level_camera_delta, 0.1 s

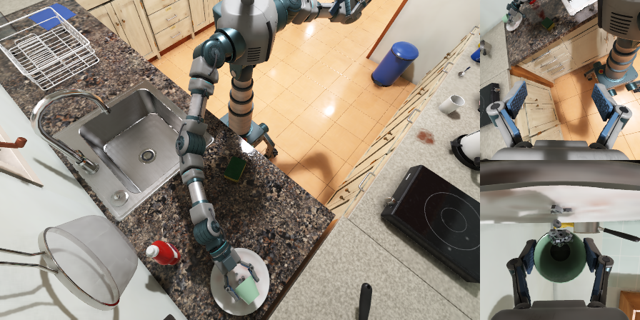R 46 786 -70, 57 36 -73, 78 2 62, 70. L 395 475 838, -53 63 -57, -41 41 82, 96. Base. Camera 845, 3 90 43, 100 -4 0

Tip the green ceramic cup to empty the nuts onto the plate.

R502495497490500493490 L500500500 B500500500
